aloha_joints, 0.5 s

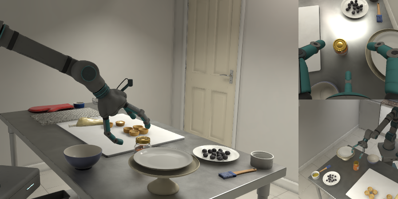R joints -37 -20 20 116 -1 24 121, 505 278 170, 51 38 -77, 21 -92 -32, 128, tips 0 -81 179, 60 35 179, -61 36 179. Camera 735 -858 507, -14 97 -19, 99 15 1
[-0.645, -0.349, 0.346, 2.024, -0.010, 0.426, 2.104, 0.69, 0.000, -0.081, 0.179, 0.060, 0.035, 0.179, -0.061, 0.036, 0.179]

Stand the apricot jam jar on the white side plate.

[-0.708, -0.355, 0.445, 2.118, 0.036, 0.093, 2.058, 0.52, 0.000, -0.063, 0.179, 0.046, 0.026, 0.179, -0.048, 0.027, 0.179]
